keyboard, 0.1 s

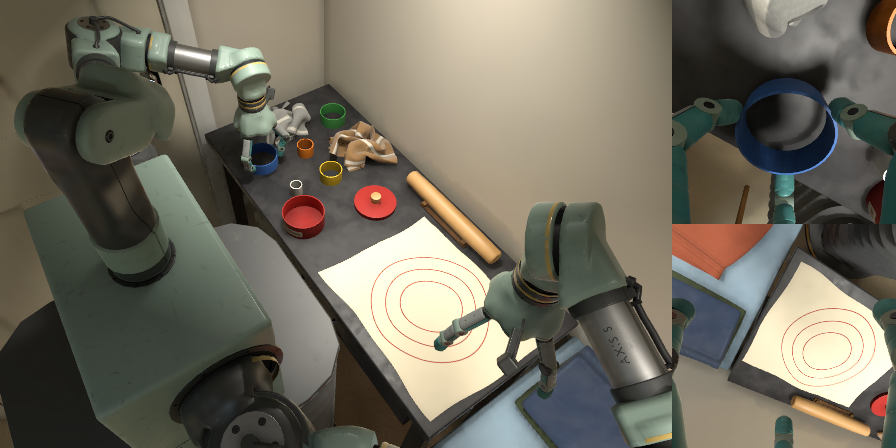R 237 640 286, 0 100 0, -55 0 84, 142, tips 0 -82 147, 71 41 147, -71 41 147. L -169 850 851, 0 100 0, 98 0 19, 75, tips 0 47 146, 38 -22 146, -39 -22 146. Base. Camera 1732, 1 80 60, 100 -2 0

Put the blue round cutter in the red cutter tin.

L> d1 r8 s2 x15
